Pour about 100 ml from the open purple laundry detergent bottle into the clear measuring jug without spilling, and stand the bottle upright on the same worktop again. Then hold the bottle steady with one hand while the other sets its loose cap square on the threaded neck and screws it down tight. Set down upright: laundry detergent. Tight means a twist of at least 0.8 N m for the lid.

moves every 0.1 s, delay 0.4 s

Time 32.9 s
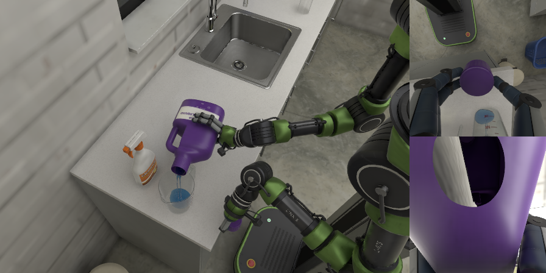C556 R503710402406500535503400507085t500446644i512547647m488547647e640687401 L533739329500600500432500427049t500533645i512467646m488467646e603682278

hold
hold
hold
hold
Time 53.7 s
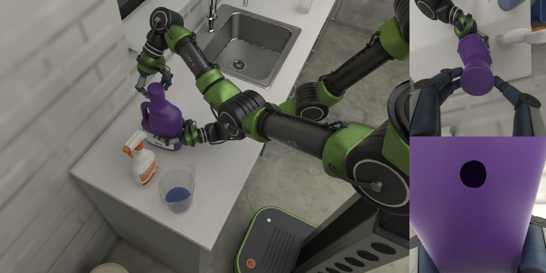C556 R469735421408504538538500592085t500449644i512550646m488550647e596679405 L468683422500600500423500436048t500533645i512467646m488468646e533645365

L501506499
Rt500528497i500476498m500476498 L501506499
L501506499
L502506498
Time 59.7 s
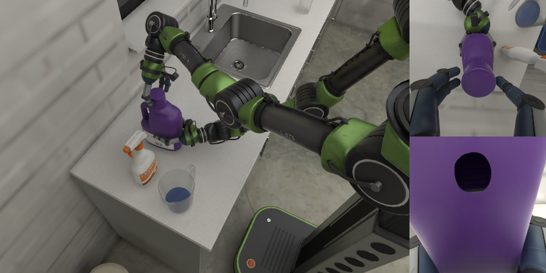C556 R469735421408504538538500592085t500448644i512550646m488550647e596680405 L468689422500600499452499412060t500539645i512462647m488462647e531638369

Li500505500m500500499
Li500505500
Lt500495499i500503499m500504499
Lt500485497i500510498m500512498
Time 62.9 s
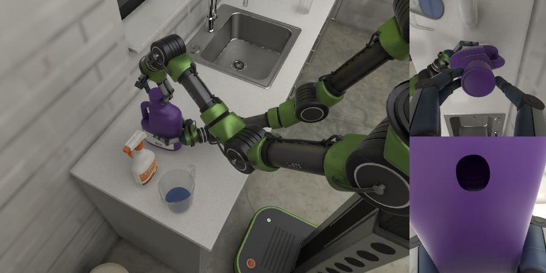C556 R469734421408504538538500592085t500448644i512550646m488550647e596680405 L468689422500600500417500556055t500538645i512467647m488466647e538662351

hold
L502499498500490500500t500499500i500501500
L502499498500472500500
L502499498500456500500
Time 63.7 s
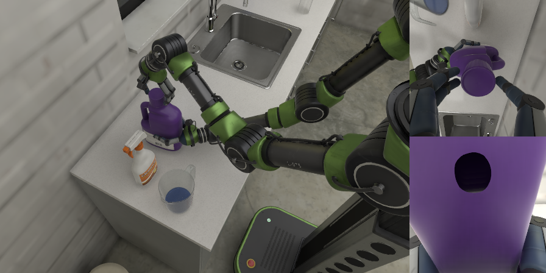C556 R469735421408504538538500592085t500448644i512550646m488550647e596680405 L468689422500600500410500543063t500541646i512460647m488461646e538662351

L501498499499439501500
L501497498500440501500
L502497498500440501500
L502497498499450501500
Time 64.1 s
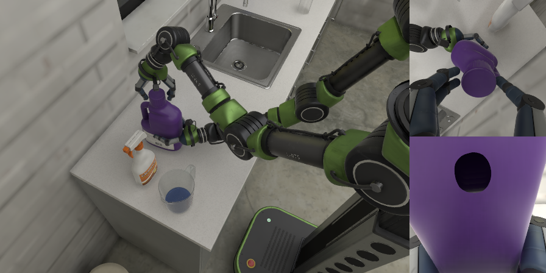C556 R469735421408504538538500592085t500448644i512550646m488550647e596680405 L469690422501600500402501480063t500540646i512460647m488461646e538657358

L502497498499467500500
L502498497
hold
hold
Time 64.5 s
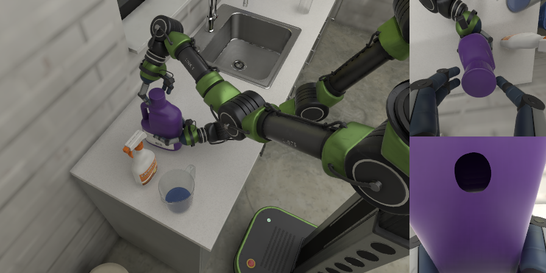C556 R469735421408504538538500592085t500448644i512550646m488550647e596680405 L469689422500600501435501424063t500540646i512460647m488461646e534645365

hold
Lt500496500i500504500m500504500
Lt500495500i500505500m500505500
Lt500495500i500505500m500505500
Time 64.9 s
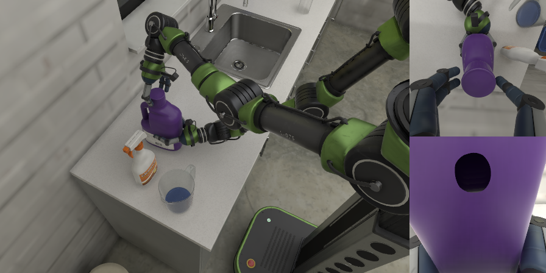C556 R469735421408504538538500592085t500448644i512550646m488550647e596680405 L469689422500600500452500412063t500540646i512460647m488461646e531638368

Lt500500499i500505500m500505500
Lt500501500i500505500m500505500
Li500505500m500505500
Li500505500m500499500
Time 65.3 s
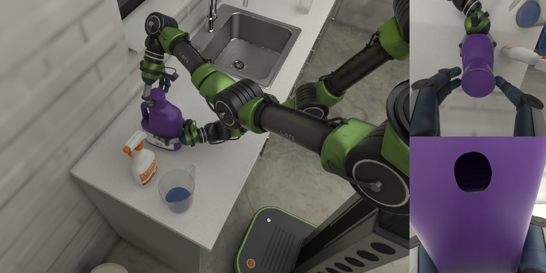C556 R469735421408504538538500592085t500448644i512550646m488550647e596680405 L469689422500600500452500412057t500538646i512464647m488464647e530638368

Lt500499500i500501500m500501500
Lt500489498i500506498m500507498
Lt500480496i500513497m500515497
L502498498500503501500t500474493i500519495m500519495
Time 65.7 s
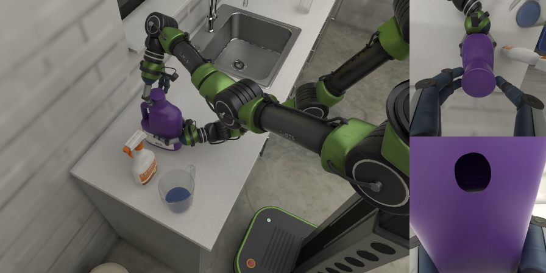C556 R469735421408504538538500592085t500448644i512550646m488550647e596680405 L469689422500600500452500412054t500539646i512468647m488468647e530638368

L502498499500517501500t500476494
L502498499500534500500t500476494i500520495m500520496
L502498498500546500500m500520495
L502498498500552500500
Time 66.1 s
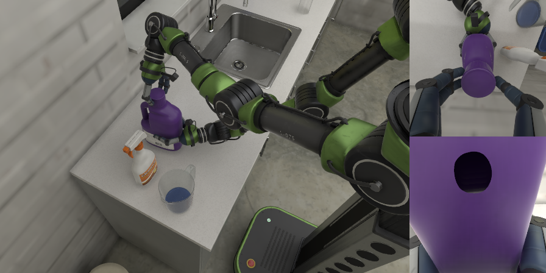C556 R469735421408504538538500592085t500448644i512550646m488550647e596680405 L469689422500600500452500412050t500536645i512469647m488469646e530638368

L502498498500554501500
L502498498500555501500
L501499498500555501500
L501499498500553501500
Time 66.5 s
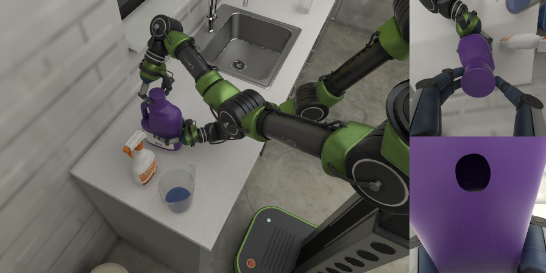C556 R469734421408504538538500592085t500448644i512550646m488550647e596680405 L469689422501600500425501434049t500536645i512469647m488469646e533645366

L501499498501543501500
L501498498501531501500
L502498499501521500500
L502498499500516500500
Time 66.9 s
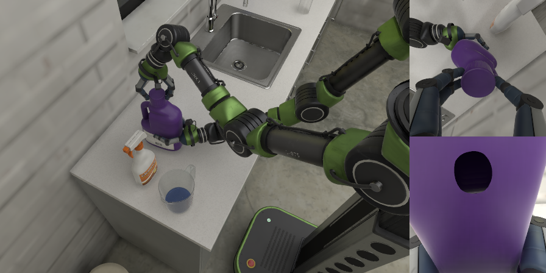C556 R469734421408504538538500592085t500448644i512550646m488550647e596680405 L469689422501600499401501489049t500536645i512469647m488469646e538655359

L502498499500514500500
L502498499500514501500
L502498499501515500500
L502498498501514500500
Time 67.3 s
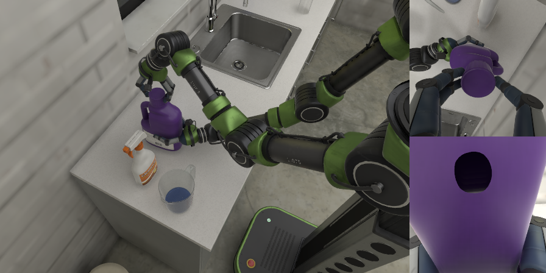C556 R469734421408504538539500592085t500448644i512550646m488550647e596680405 L469690422500600500403500526049t500536645i512469647m488469646e539660354

L501498498500512500500
L501498499500510501500
R502496499500500500500 L502498499500498500500
hold
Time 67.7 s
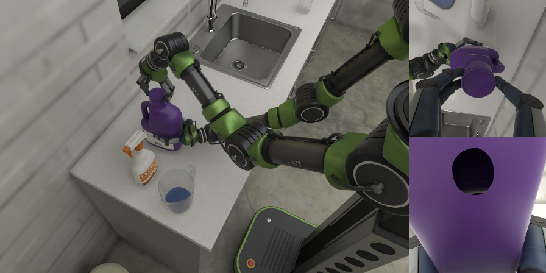C556 R469734421408504539539500592085t500448644i512550646m488550647e596680405 L469690422500600500407500538049t500536645i512469647m488469646e539661353

hold
hold
hold
L502499499500506501500
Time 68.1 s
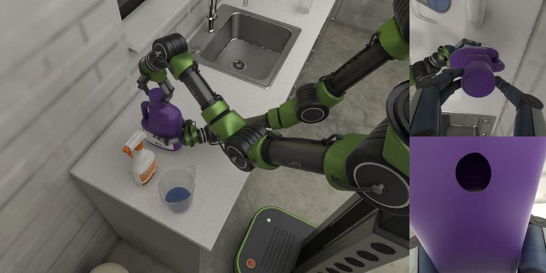C556 R469734421409504540540500591085t500448644i512550646m488550647e597680405 L468690422500600500409500542049t500536645i512469647m488469646e539662352

L502499498500511500500
L502498498501513500500
L502498498501513500500
L502498499500511500500
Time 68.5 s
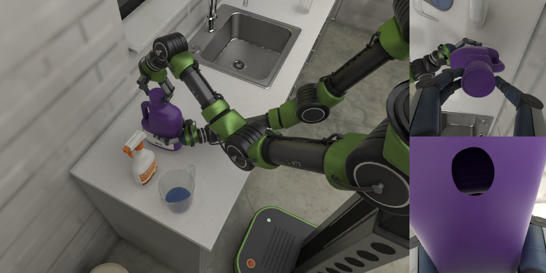C556 R469734421408505540540500592085t500448644i512550646m488550647e597680405 L469690422501600500408501540049t500536645i512469647m488469646e539661352

hold
hold
L502498499500504500500
hold
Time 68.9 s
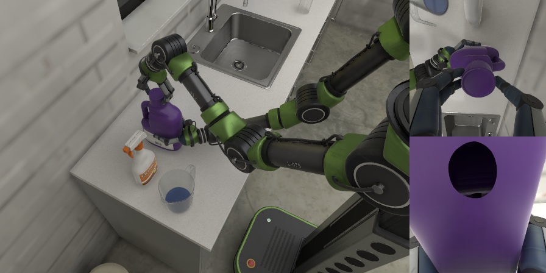C556 R469734421409505541541500591085t500448644i512550646m488550647e597680405 L469690421501600500414500550049t500536645i512469647m488470646e538662351

hold
hold
hold
hold
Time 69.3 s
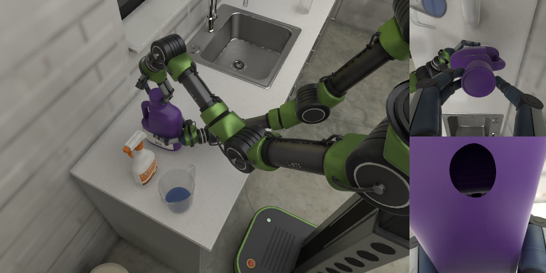C556 R469734421409505542542500591085t500448644i512550646m488550647e597680405 L469690422501600500415501553049t500536645i512469647m488470646e538662351

L502498498
L503497498
hold
hold
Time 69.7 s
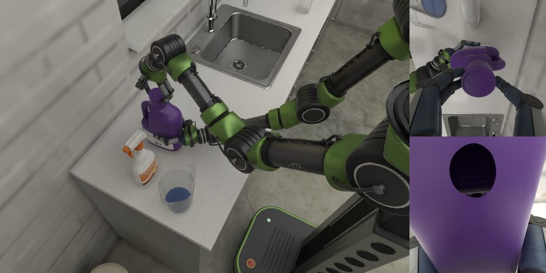C556 R469734421409505542542499591085t500448644i512550646m488550647e597680405 L469690422501600500416501554049t500536645i512469647m488470646e538662351

hold
Lt500482496i500516496m500514497
Lt500494499i500505499m500505499
Lt500501500i500499500m500499500
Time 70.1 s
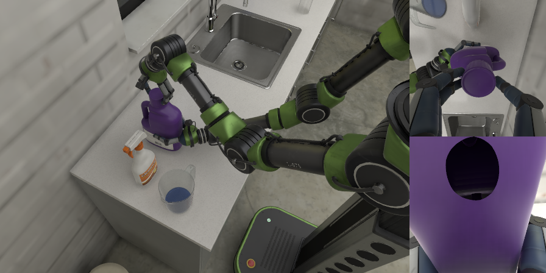C556 R469734421409505542542499591085t500448644i512550646m488550647e597680405 L469689421501600500416501554049t500536645i512469647m488470646e538662351

Lt500502500i500498500m500498500
Lt500503500i500497500m500496500
Lt500504500i500496500m500496500
Lt500505500i500494500m500492500
